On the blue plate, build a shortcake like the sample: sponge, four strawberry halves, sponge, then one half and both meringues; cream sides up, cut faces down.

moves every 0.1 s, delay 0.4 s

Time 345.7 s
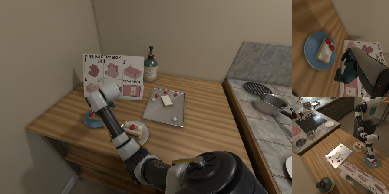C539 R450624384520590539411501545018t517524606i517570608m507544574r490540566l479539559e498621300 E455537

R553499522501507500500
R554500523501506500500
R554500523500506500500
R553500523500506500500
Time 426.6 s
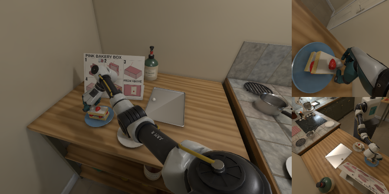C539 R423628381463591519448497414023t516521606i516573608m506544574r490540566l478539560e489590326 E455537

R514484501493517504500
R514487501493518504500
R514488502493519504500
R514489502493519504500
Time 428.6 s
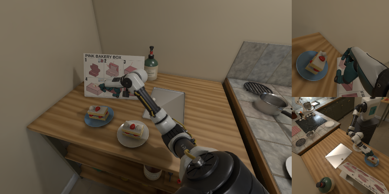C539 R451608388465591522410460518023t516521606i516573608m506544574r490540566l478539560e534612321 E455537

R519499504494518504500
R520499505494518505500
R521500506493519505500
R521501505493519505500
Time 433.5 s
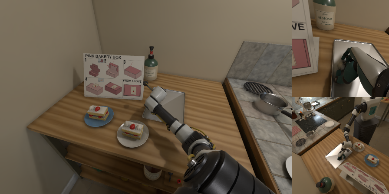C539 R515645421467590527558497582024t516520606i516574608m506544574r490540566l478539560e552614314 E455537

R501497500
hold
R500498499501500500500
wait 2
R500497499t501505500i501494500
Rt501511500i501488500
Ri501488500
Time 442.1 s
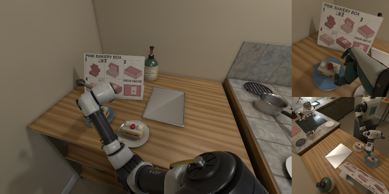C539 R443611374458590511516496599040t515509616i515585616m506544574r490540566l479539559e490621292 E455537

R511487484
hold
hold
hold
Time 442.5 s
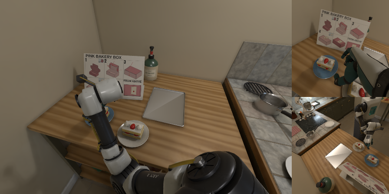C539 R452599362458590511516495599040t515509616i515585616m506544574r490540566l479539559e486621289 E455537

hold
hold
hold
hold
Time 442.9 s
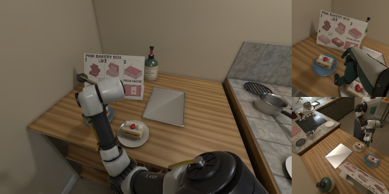C539 R454597360458590511516496599040t515509616i515585616m506544574r490540566l479539559e485620288 E455537

hold
hold
hold
hold
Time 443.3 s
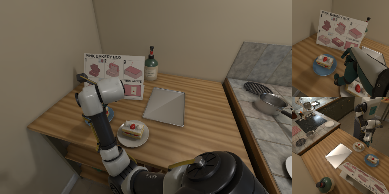C539 R454597360458590511516496599040t515509616i515585616m506544574r490540566l479539559e485620288 E455537

hold
hold
hold
hold
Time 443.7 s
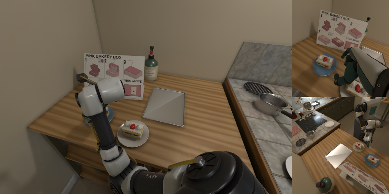C539 R454597360458590511516496599040t515509616i515585616m506544574r490540566l479539559e485620288 E455537

done
